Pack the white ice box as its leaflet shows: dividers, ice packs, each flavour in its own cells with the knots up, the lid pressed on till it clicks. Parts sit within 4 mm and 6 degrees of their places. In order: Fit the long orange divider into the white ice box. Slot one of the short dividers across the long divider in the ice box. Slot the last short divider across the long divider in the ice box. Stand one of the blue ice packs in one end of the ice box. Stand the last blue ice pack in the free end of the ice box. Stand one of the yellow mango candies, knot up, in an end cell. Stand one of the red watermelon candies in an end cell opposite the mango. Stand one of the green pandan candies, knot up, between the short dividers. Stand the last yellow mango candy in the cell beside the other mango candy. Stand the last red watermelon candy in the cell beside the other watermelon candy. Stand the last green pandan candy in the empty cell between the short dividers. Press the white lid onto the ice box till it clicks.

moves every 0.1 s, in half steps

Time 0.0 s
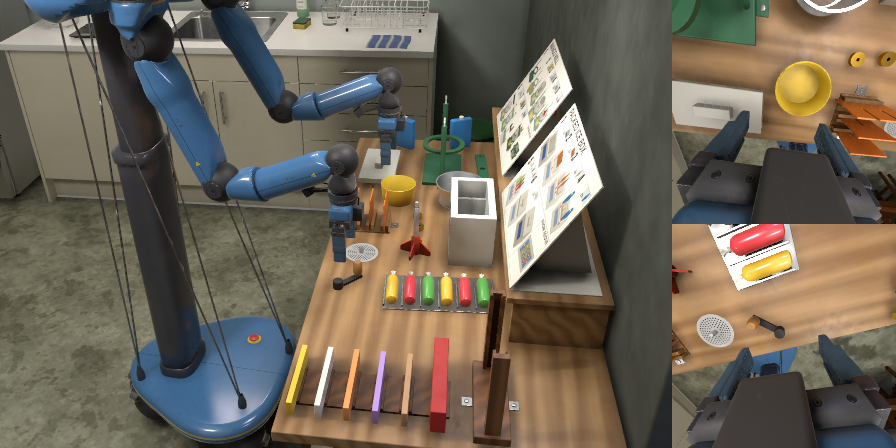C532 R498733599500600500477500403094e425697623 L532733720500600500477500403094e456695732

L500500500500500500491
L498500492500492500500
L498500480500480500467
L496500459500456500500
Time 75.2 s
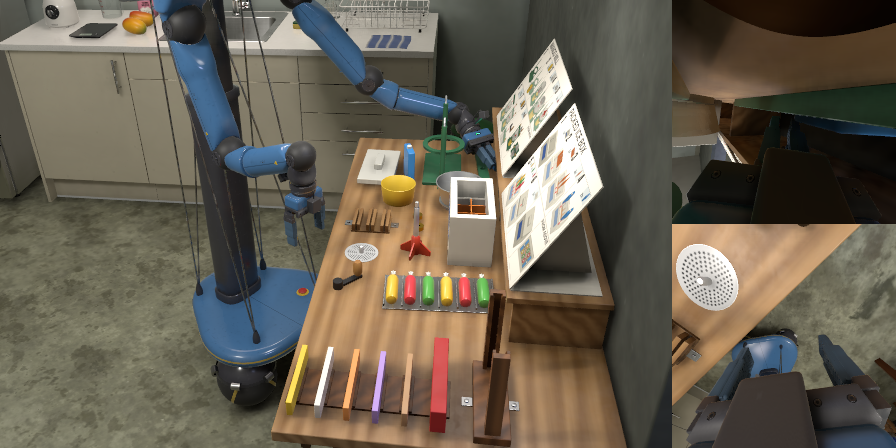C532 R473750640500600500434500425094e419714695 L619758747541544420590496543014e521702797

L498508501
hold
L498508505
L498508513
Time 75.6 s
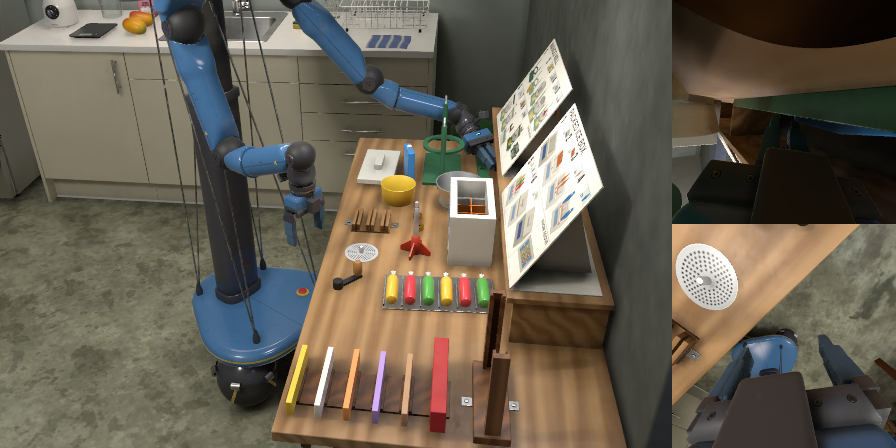C532 R472750640500600500434500425094e419714695 L619758747541543420590495543014e521701797

L497508520
L496508523
L497508524
L496508523
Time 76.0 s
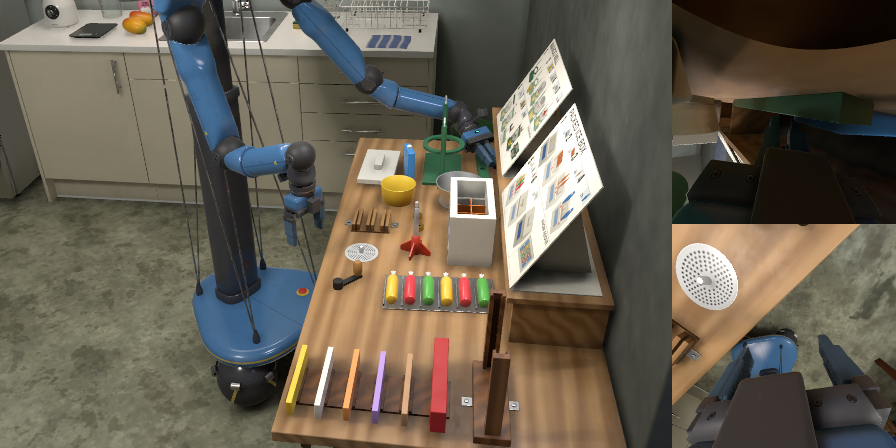C532 R472749640500600500434500425094e419714695 L619758751541543420590495543015e521702799

L496508523
L497508524
L498508526
L498508526
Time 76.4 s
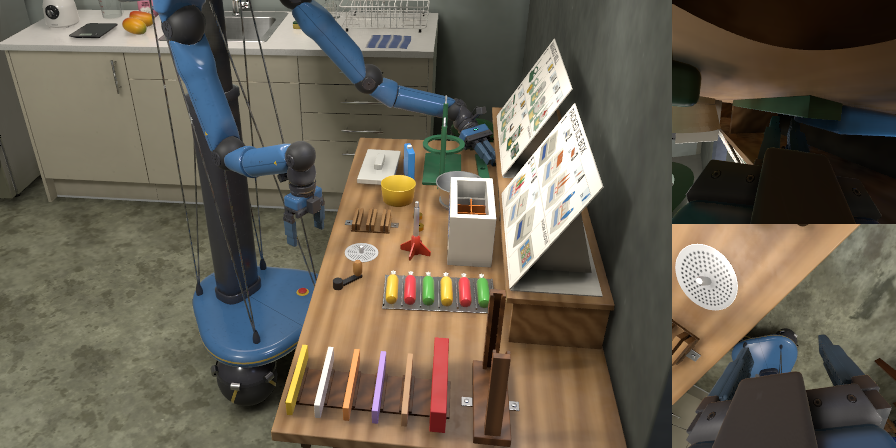C532 R472750640500600500434500425094e419714695 L618758756541543420590495543015e521702801

L499508528
L499508528503500501500
L498508526
L498508526
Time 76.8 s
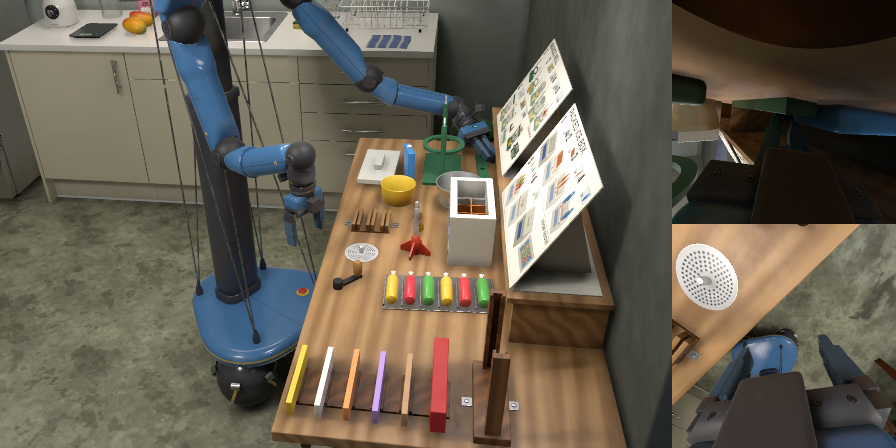C532 R472750640500600500434500425094e419714695 L618758761541543420590494543015e521702804

L499506523
L500506516
L500506509
hold
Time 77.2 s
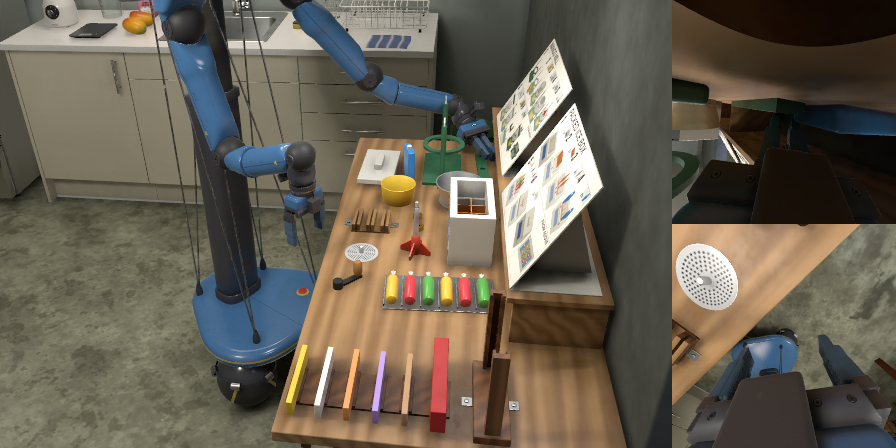C532 R472750640500600500434500425094e419714695 L618758765541543420590494543014e521701805

hold
L500508509
L500508516
L501506522
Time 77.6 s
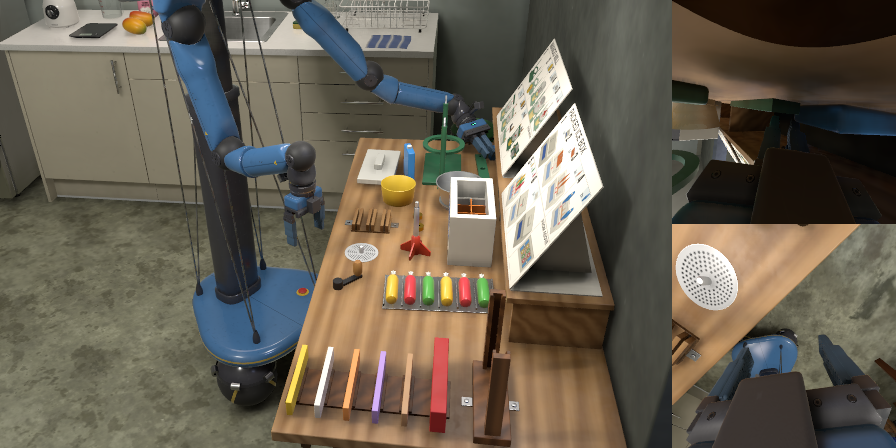C532 R472750640500600500434500425094e419714695 L619758767541543420590494543015e522701806

L500506525
L500506525
L498506526
L489508522
